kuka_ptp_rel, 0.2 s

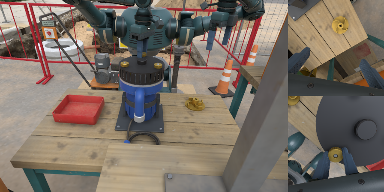R joints 127 16 -100 101 -55 86 21, 360 -8 998, 0 -1 -100, 86 -50 1, 27. L joints 141 62 -109 108 -60 107 -89, 365 294 1052, 1 0 -100, -69 72 -1, 110. Torso joints 264. Base. Camera 1110 25 1260, -85 -2 -53, -4 100 3

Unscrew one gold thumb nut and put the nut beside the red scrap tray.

R: PTP_REL {A1 -3.48, A2 0.45, A3 3.81, A4 -0.27, A5 -2.42, A6 2.97, A7 -24.03}
R: GRIP(0.0)
L: PTP_REL {A1 0.05, A2 0.02, A3 0.03, A4 -0.01, A5 0.03, A6 0.06, A7 0.00}
